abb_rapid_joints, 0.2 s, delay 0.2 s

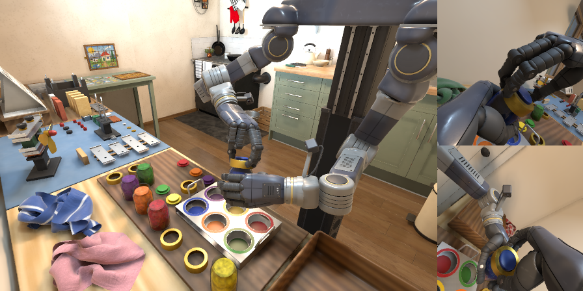R joints 43 57 -82 108 77 -50 -41, 436 25 234, 32 31 -90, -3 95 31, 50, tips 15 14 124, 24 79 125, 7 78 125, -10 42 57, -22 42 51. L joints 81 -15 -67 99 67 -68 -23, 451 8 175, 5 -92 -38, -95 7 -30, 25, tips 15 -30 122, 20 -67 124, 4 -73 123, -13 -66 120, -28 -71 109. Torso joints 640. Base. Camera 757 375 524, -52 -72 -47, -81 59 0
T_ROB_R: MoveAbsJ [43.5,57.4,-81.9,108.3,77.5,-50.5,-41.2], vmax, fine, tool0;
T_ROB_R: g_MoveTo 49.5;
T_ROB_R: Set_thumb [14.8,14.3,124.3];
T_ROB_R: Set_index [24.2,79.2,125.3];
T_ROB_R: Set_middle [7.0,78.5,124.9];
T_ROB_R: Set_ring [-10.1,41.5,56.6];
T_ROB_R: Set_little [-21.8,41.7,51.4];
T_ROB_L: MoveAbsJ [81.0,-15.4,-66.6,99.4,67.0,-68.2,-22.6], vmax, fine, tool0;
T_ROB_L: g_MoveTo 24.6;
T_ROB_L: Set_thumb [14.9,-30.2,122.2];
T_ROB_L: Set_index [20.3,-66.9,124.1];
T_ROB_L: Set_middle [4.1,-72.7,123.3];
T_ROB_L: Set_ring [-12.5,-66.1,119.7];
T_ROB_L: Set_little [-28.2,-71.2,109.3];
Set_torso [639.6];
Set_base [0.0,0.0,0.0];

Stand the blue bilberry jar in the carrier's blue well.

T_ROB_R: MoveAbsJ [47.0,48.3,-84.0,115.4,54.3,-48.9,-14.4], vmax, fine, tool0;
T_ROB_R: g_MoveTo 34.5;
T_ROB_R: Set_thumb [19.9,50.1,114.3];
T_ROB_R: Set_index [22.5,60.9,122.1];
T_ROB_R: Set_middle [6.2,60.9,120.0];
T_ROB_R: Set_ring [-10.3,43.7,55.4];
T_ROB_R: Set_little [-21.3,41.3,51.6];
T_ROB_L: MoveAbsJ [80.9,-15.5,-66.6,99.6,66.9,-68.2,-22.5], vmax, fine, tool0;
T_ROB_L: g_MoveTo 9.5;
T_ROB_L: Set_thumb [18.0,-51.3,116.4];
T_ROB_L: Set_index [19.9,-52.8,121.2];
T_ROB_L: Set_middle [4.1,-72.6,123.3];
T_ROB_L: Set_ring [-12.3,-64.5,119.3];
T_ROB_L: Set_little [-27.9,-70.9,109.3];
Set_base [-0.1,-0.2,0.0];
